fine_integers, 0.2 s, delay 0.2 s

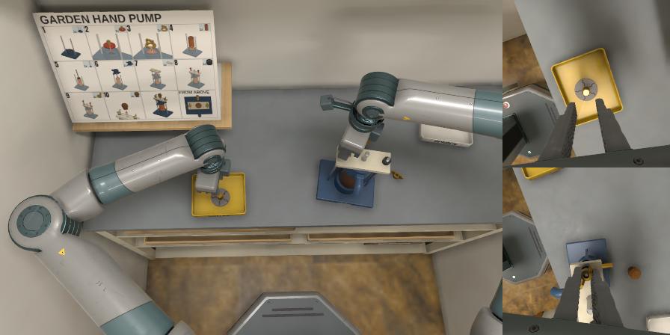R 573 -76 1042, -1 0 -100, 89 -45 -1, 16. L 530 253 936, 0 0 -100, 98 -18 0, 32. Base. Camera 208 165 1916, 35 -1 -94, -2 -100 0
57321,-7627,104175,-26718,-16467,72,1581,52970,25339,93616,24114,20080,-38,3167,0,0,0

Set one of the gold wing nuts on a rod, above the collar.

57553,-7562,104397,-26721,-16466,71,4381,52953,25336,93631,24121,20090,-10,3167,2,2,0
